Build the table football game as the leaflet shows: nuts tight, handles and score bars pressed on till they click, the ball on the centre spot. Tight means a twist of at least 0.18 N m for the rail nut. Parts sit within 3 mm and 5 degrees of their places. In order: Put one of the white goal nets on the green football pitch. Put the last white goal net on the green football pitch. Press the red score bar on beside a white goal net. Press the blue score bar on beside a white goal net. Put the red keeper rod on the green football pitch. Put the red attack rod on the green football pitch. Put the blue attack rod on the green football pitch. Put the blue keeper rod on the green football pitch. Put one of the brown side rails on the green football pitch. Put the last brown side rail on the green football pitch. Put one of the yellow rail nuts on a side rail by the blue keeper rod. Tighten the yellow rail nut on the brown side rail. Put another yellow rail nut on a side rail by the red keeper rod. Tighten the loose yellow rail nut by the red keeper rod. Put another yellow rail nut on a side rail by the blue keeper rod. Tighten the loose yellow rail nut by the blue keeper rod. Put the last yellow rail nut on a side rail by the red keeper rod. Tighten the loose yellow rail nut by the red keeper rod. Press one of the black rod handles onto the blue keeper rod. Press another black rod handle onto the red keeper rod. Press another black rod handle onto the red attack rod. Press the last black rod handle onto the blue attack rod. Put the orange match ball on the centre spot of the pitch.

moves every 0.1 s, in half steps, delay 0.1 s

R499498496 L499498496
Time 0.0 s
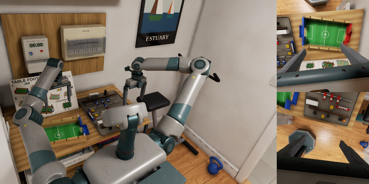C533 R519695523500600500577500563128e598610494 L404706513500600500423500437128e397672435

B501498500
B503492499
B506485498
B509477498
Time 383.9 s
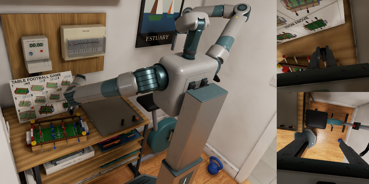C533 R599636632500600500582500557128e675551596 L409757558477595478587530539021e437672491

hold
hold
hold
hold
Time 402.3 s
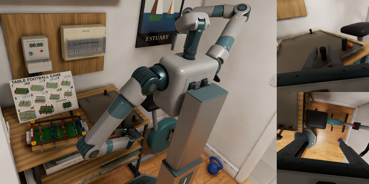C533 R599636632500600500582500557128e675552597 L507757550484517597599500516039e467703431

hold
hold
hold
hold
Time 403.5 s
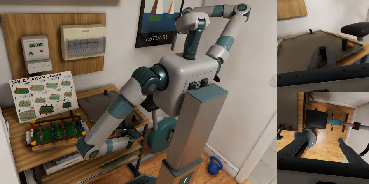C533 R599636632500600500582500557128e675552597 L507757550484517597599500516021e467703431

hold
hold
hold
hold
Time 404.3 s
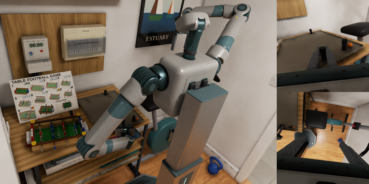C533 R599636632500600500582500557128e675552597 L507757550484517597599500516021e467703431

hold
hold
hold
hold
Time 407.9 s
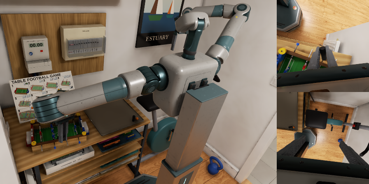C533 R599636632500600500582500557128e675551597 L420737464497596473443476421021e433632410

L383574425528592538500
L410584439527578528500
L443584456521558517500
L471574472513536508500
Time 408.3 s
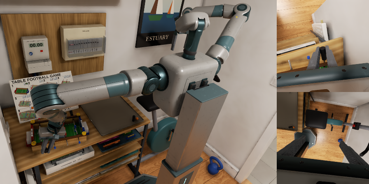C533 R599636632500600500582500557128e675551597 L401749452468595495418470452021e435618405

L490554485507520503500
hold
L504512497
L504502499
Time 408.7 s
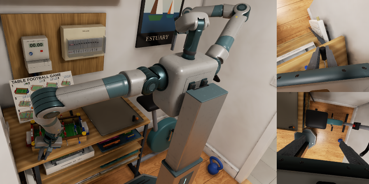C533 R599636632500600500582500557128e675551597 L398757449466594503413470461021e435621405

hold
hold
hold
hold
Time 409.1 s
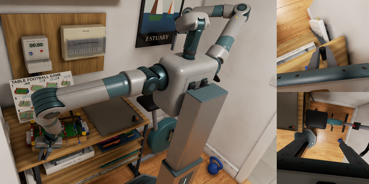C533 R599636632500600500582500557128e675551597 L398758449466594503413470461021e435622405

hold
L504496501
hold
hold
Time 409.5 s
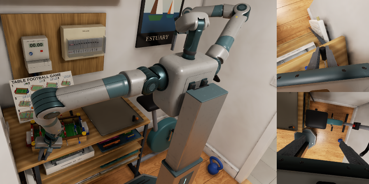C533 R599636632500600500582500557128e675551597 L398758449466594503413470461021e435622405

L502498500
hold
hold
hold
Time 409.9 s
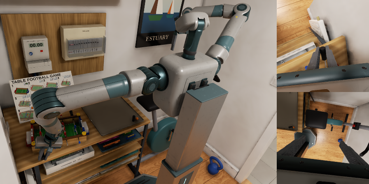C533 R599636632500600500582500557128e675551597 L398758449466594503413470461021e435622405

hold
hold
hold
hold
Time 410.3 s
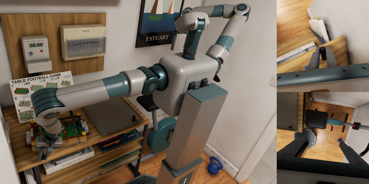C533 R599636632500600500582500557128e675551597 L398758449466594503413470461021e435622405

hold
hold
hold
hold
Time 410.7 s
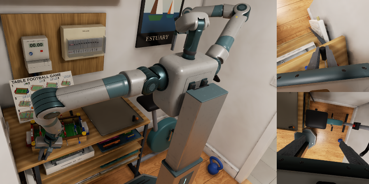C533 R599636632500600500582500557128e675551597 L398758449466594503413470461021e435622405

hold
hold
hold
hold
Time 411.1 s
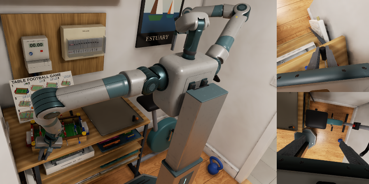C533 R599636632500600500582500557128e675551597 L398758449466594503413470461021e435622405

hold
hold
hold
L499498504500500502500
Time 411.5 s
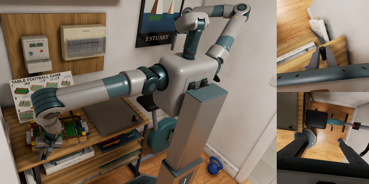C533 R599636632500600500582500557128e675551597 L398758449466594503413470461021e435622405

L495498509
L494498513502500502500
L494496515
L495496517
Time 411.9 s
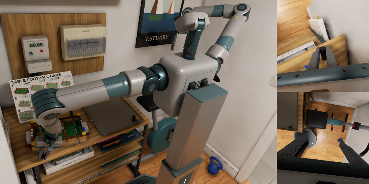C533 R599636632500600500582500557128e675551597 L397758451465594504413469461021e435623405

L493496519
L493498521
L493498521
L494498515
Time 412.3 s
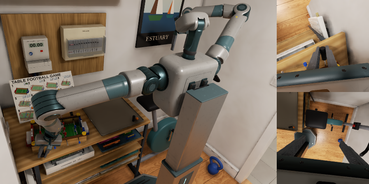C533 R599636632500600500582500557128e675551597 L396758454465594504413469461021e435625405

hold
hold
hold
hold
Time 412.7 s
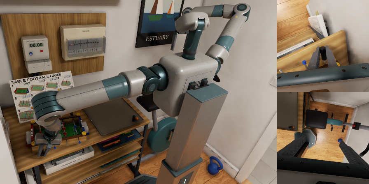C533 R599636632500600500582500557128e675551597 L395758456465594504413469461021e435626405

hold
L502496502
L499496508
L496496515
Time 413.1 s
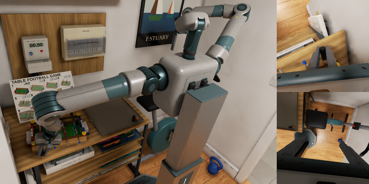C533 R599636632500600500582500557128e675551597 L395758456465594504413469461021e435626405

L493498519
L493498519
L492498515
L496498511
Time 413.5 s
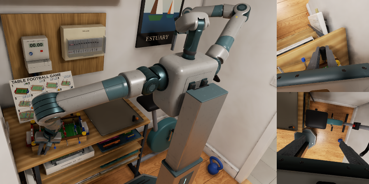C533 R599636632500600500582500557128e675551597 L394758459465594504413469461021e435628406

L499498506
hold
L501496504
hold
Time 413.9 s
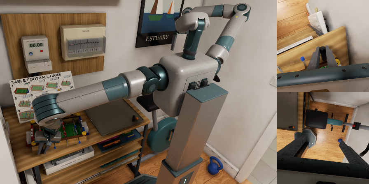C533 R599636632500600500582500557128e675551597 L393758460465594504413469461021e435629406

hold
hold
hold
hold
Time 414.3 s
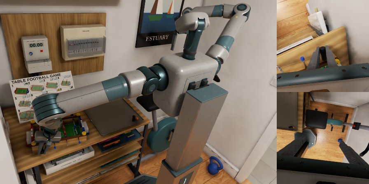C533 R599636632500600500582500557128e675551597 L393758460465594504413469461021e435629406

L507498491
L511498480
L517498467
L519496463
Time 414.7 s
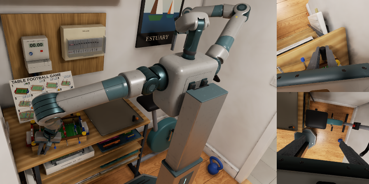C533 R599636632500600500582500557128e675551597 L394758458465594504413469461021e435628406

L515496467
L512496476
hold
hold
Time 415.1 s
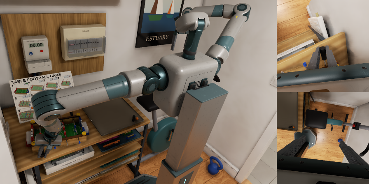C533 R599636632500600500582500557128e675551597 L396758454465594504413469461021e435625405

hold
hold
hold
hold
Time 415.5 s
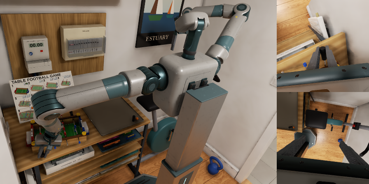C533 R599636632500600500582500557128e675551597 L396758453465594504413469461021e435624405

hold
hold
hold
hold
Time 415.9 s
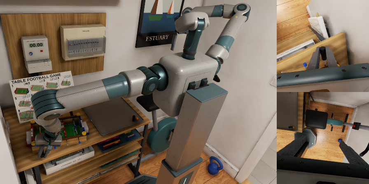C533 R599636632500600500582500557128e675551597 L396758453465594504413469461021e435624405

L503498495
hold
hold
hold
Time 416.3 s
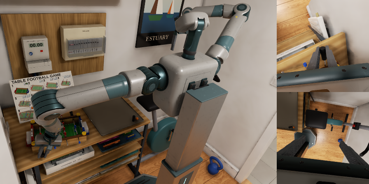C533 R599636632500600500582500557128e675551597 L396758453465594505413469461021e435624405

hold
hold
hold
hold
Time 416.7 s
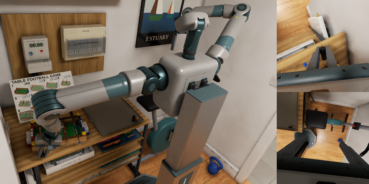C533 R599636632500600500582500557128e675551597 L396758453465594505413469461021e435624405

hold
hold
hold
hold
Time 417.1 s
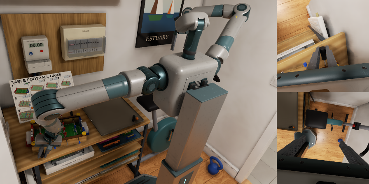C533 R599636632500600500582500557128e675551597 L396758453465594505413469461021e435624405

hold
hold
hold
hold
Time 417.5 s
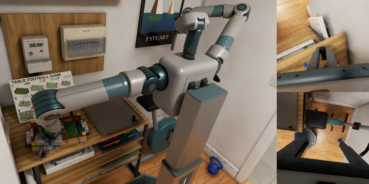C533 R599636632500600500582500557128e675551597 L396758453465594505413469461021e435624405

hold
hold
hold
hold
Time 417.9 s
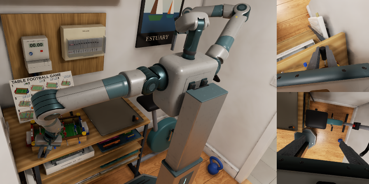C533 R599636632500600500582500557128e675551597 L396758453465594505413469461021e435624405

hold
L500496502498500502500
L496496511499500504500
L493496517497500507500
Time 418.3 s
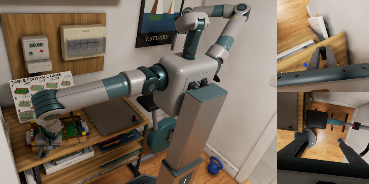C533 R599636632500600500582500557128e675551597 L396758453465593504413469461021e435624405

L491496520
L494498515499498504500
hold
hold
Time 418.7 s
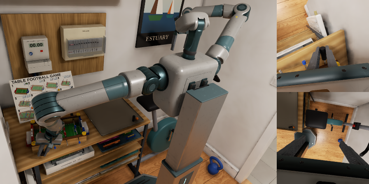C533 R599636632500600500582500557128e675551597 L395758456462593503414466461021e435627405

L502496500500500502514
L502498500500500500513
hold
hold
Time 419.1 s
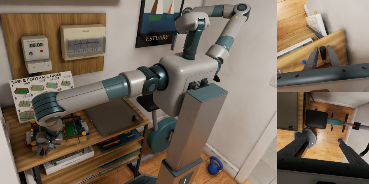C533 R599636632500600500582500557128e675551597 L395758456462592503414466461034e435627405

hold
hold
hold
hold
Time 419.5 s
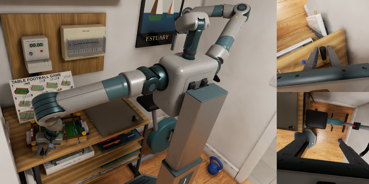C533 R599636632500600500582500557128e675551597 L395758457462592503414466461034e435627406

hold
hold
hold
hold
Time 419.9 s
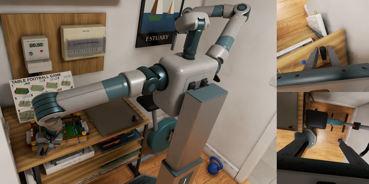C533 R599636632500600500582500557128e675551597 L395758457462592503414466461034e435627406

hold
hold
hold
hold
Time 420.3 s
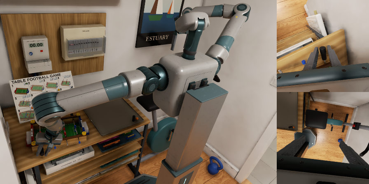C533 R599636632500600500582500557128e675551597 L395758457462592503414466461034e435627406

hold
hold
hold
hold
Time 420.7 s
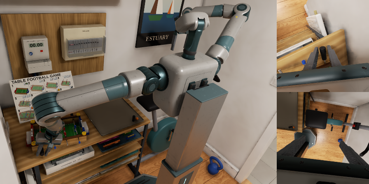C533 R599636632500600500582500557128e675551597 L395758457462592503414466461034e435627406

hold
hold
hold
hold
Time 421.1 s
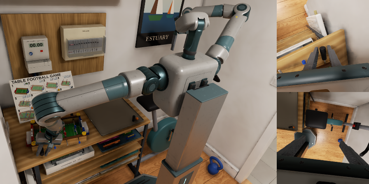C533 R599636632500600500582500557128e675551597 L395758457462592503414466461034e435627406

hold
hold
hold
hold
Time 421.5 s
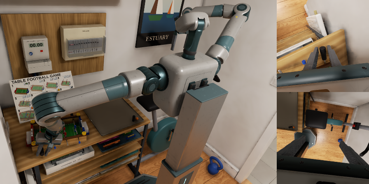C533 R599636632500600500582500557128e675551597 L395758457462592503414466461034e435627406

hold
hold
hold
hold
